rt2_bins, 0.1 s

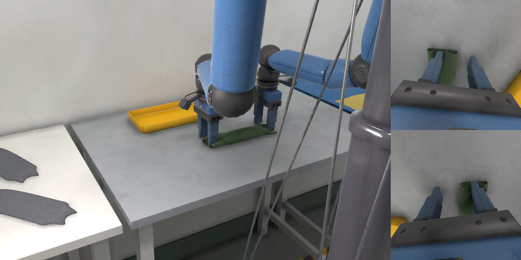R 422 -145 17, 0 0 -100, -100 2 0, 56. L 427 70 17, 0 0 -100, 100 -3 0, 49. Base. Camera -506 643 574, 78 -44 -44, -49 -87 0

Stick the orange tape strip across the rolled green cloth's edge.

0 128 128 128 128 128 128 102 128 128 128 128 128 128 102 128 128 128
